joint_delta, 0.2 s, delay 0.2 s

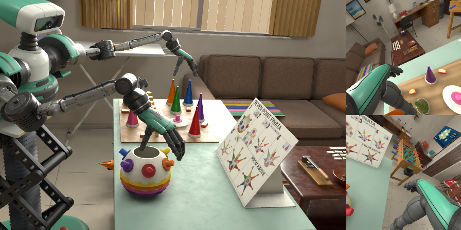R joints 90 37 -50 56 58 -77 8, 704 -331 273, 1 0 -100, 100 3 1, 96, tips 15 -12 123, 21 106 124, 4 106 125, -13 107 122, -28 104 102. L joints 70 74 -39 59 75 -71 12, 540 644 228, 7 -19 -98, -87 -50 3, 96, tips 15 12 123, 21 -106 124, 4 -106 125, -13 -107 122, -28 -104 102. Torso joints 239. Base. Camera 977 -1318 801, -22 90 -37, 96 27 7

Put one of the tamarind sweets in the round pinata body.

Rt500500500i500500500m500500500r500500500l500500500 L619408346439419535490500 B500500500
